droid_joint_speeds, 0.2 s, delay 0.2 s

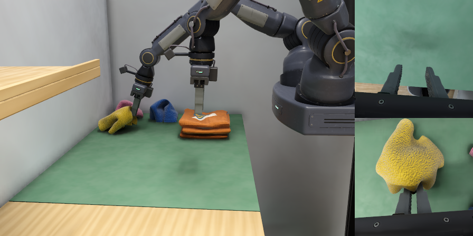R joints -16 72 -30 62 12 32 -2, 687 -161 856, 32 0 -95, -1 -100 0, 8. L joints 12 27 15 117 -42 42 34, 412 215 962, 5 0 -100, 0 -100 0, 40. Torso joints 585. Base. Camera 350 1221 1192, 12 -96 -25, -99 -12 -2

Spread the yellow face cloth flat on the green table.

[-0.26, -0.35, -0.07, 0.31, -0.06, 0.03, 0.07, 0.96, 0.00, 0.00, 0.00, 0.00, 0.00, 0.00, 0.00, 0.63, 0.000, 0.000, 0.000, 0.00]
